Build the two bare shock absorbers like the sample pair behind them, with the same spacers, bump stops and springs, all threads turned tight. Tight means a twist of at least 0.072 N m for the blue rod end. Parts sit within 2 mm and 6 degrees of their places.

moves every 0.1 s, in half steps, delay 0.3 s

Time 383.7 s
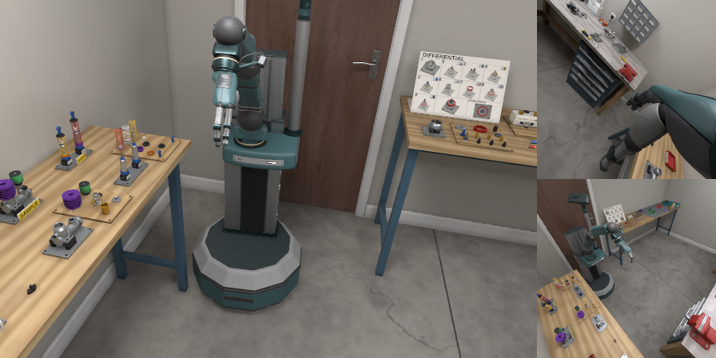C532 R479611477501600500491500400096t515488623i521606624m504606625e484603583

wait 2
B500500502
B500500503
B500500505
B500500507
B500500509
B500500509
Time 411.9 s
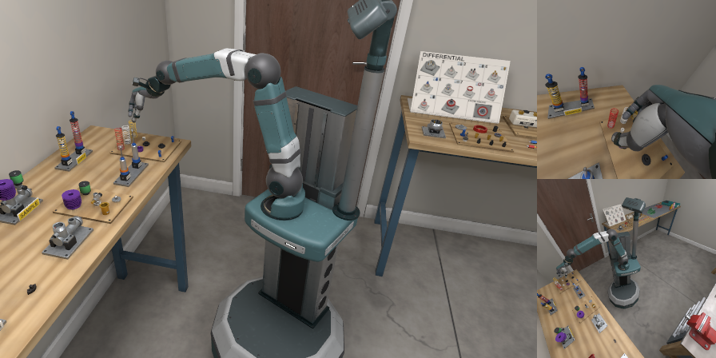C532 R385656585463590477449500586019t515523624i516570625m506543574e498590531

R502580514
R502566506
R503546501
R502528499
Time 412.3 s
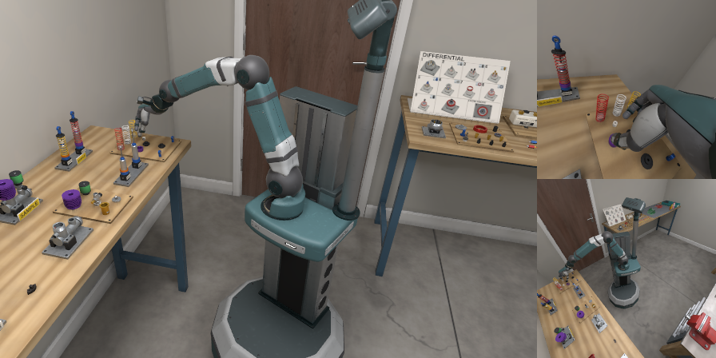C532 R385676593463591480452500588020t515522624i516571625m506543574e491594537

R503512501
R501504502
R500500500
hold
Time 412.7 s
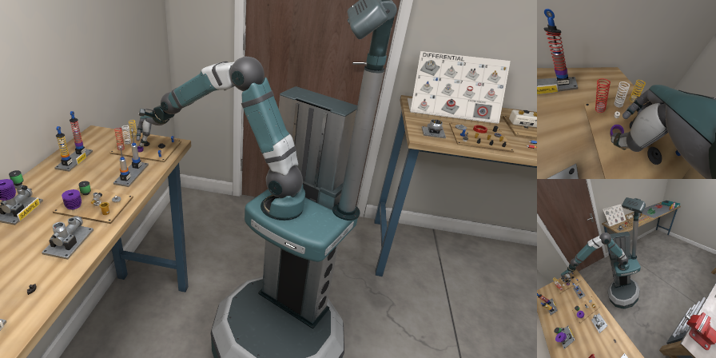C532 R385685594463591480452500588020t515522624i516571625m506543574e487596540

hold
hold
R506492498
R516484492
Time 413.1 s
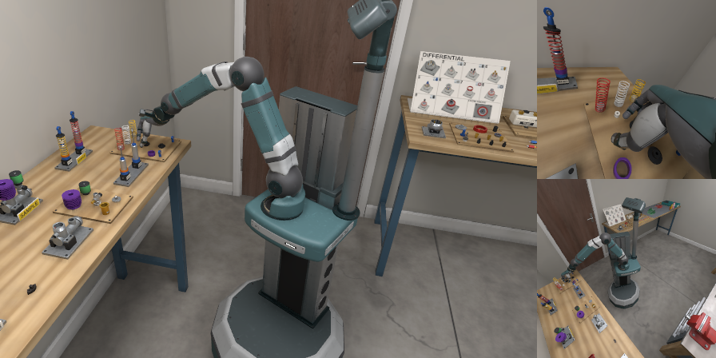C532 R385685594463591480452500588020t515522624i516571625m506543574e487596540

R536480480500502500500
R551484470
R552496472
R543510477
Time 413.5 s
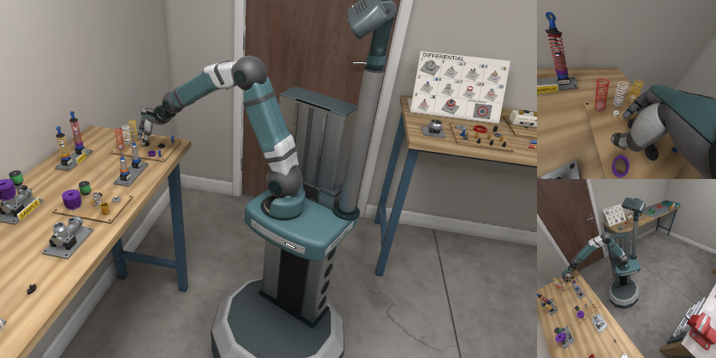C532 R388683593463591480452500588020t515522624i516571625m506543574e489595539

R523518486
R507518496
R500512500
hold
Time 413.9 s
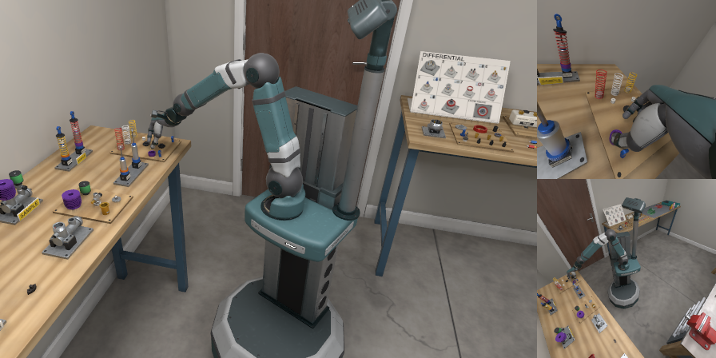C532 R398683587462591480453500588020t515522624i516571625m506543574e497591533

hold
hold
R497508499
R497516497
R498522494
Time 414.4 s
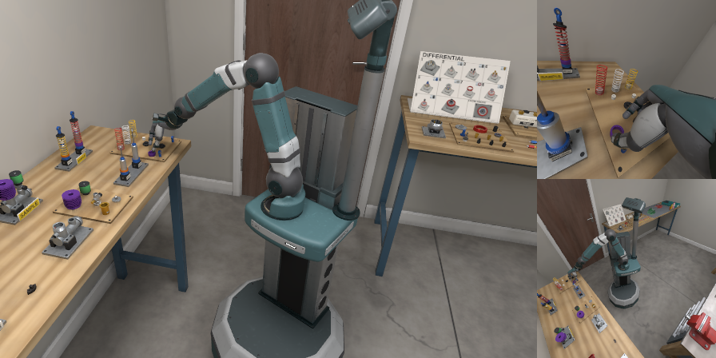C532 R398685587463591480453500588020t515522624i516571625m506543574e497591534

R498524494500500500500
R497520497
R497514499t500505500i500497500
R500508500
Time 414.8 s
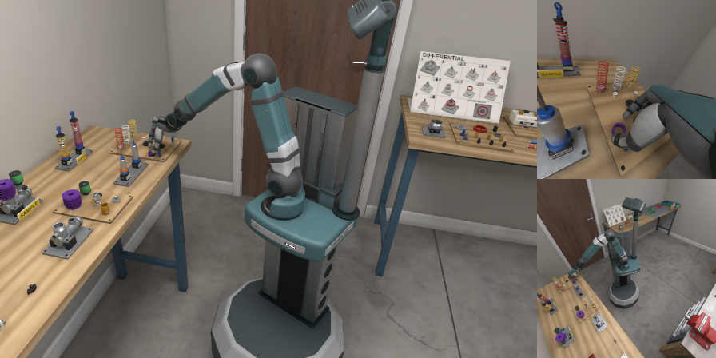C532 R398688586463591480452500588020t515522624i516571625m506543574e496592534

Ri500497500
Rt499504500i499497500
Rt499504500i499497500
Ri499496500
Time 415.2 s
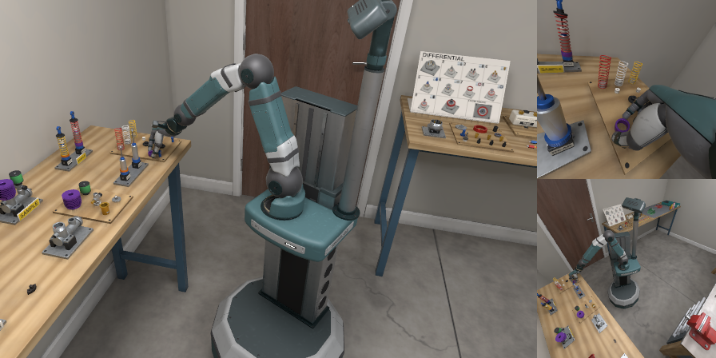C532 R398691586463591480452500588016t516525624i516569625m506543574e494592535

Rt500503499i501498499
Rt500507498i501493498m500500498
Rt501512497i502489497m500500497
Rt500510497i501491498m500500497
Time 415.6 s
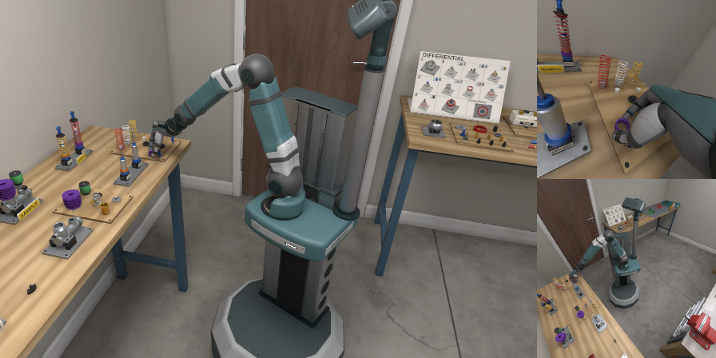C532 R398691586463591480452500588013t516527625i515568625m506543574e494592535

Rt500506499i501495499m500500497
Rt500504499i500496499m500500497
R500492500m500500497
R500480500m500500497
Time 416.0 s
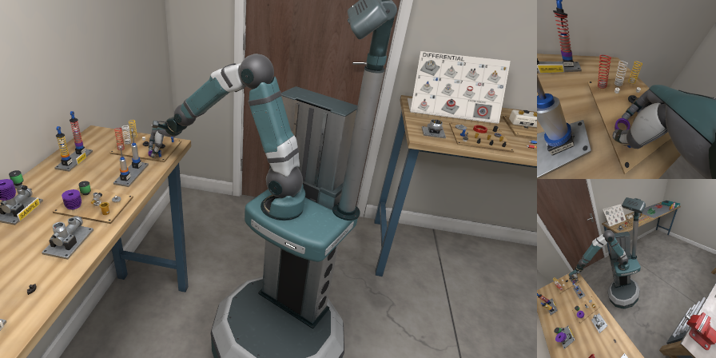C532 R398691586463591480452500588012t516529624i516566625m506543571e494592535

R499458498m500500497
R497440497500498500500
R494422489
R493412477500494500500
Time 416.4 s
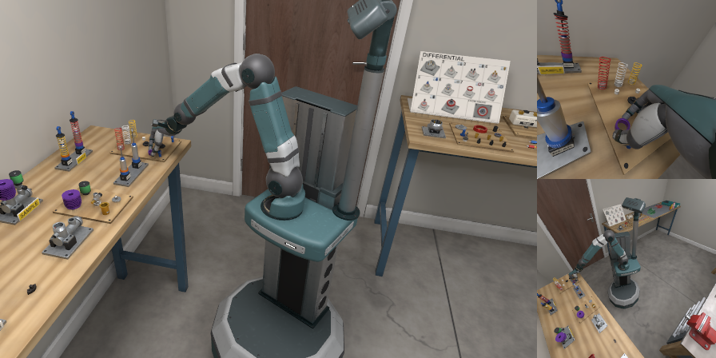C532 R398689586463591480452500588012t516528624i515567625m506543567e495592535

R488408464500492500500
R484412457500490500500
R479420450500488500500t500506499i501495499m500501500
R477430444500488500500
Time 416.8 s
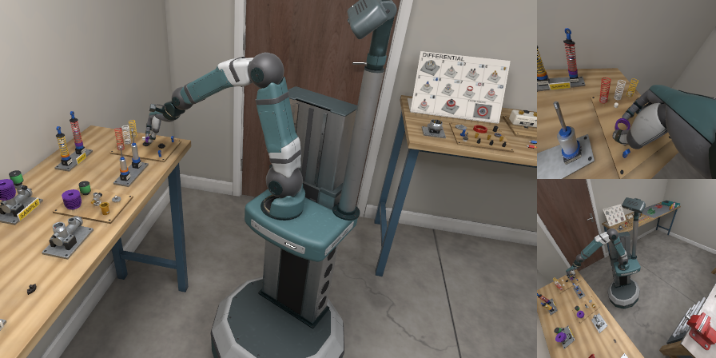C532 R396671582463591479450500586012t516528624i515567625m506543566e504589529

R478444446500488500500
R480462452500490500500t500507499i501493499m500501499
R483488461498492501500t500505499i500495499
R489510472498494501500m500500499
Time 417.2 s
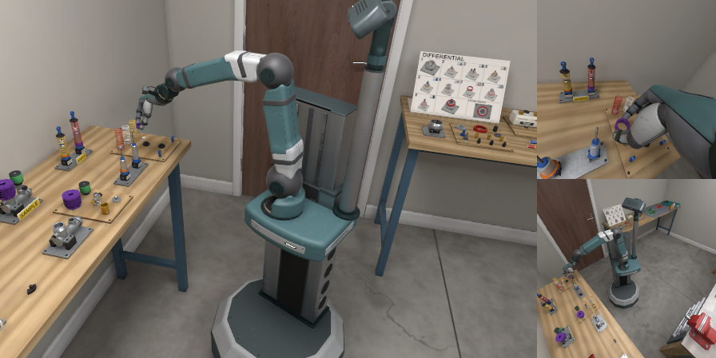C532 R393656573465591476443500582012t515528624i515567625m506544565e507588525

R493536485
R498554494
R499558498m500500501
R499550498
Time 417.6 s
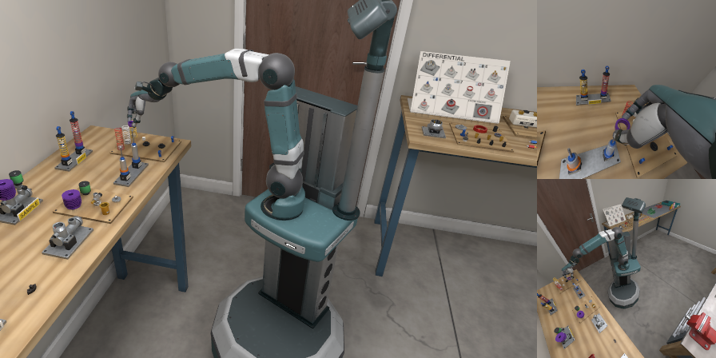C532 R390652565467591474438500579013t515528624i515567625m506545564e508588524

R500536500500500500500
R500522500
hold
R502502499
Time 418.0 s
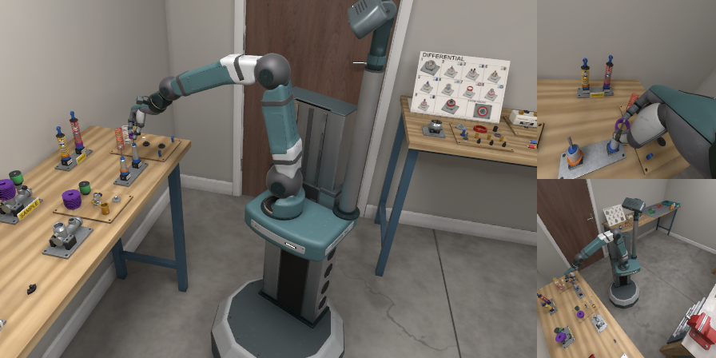C532 R389663564467591474438500579013t515528624i515567625m506545565e505588526

hold
hold
R500504500502498499500
R499510498
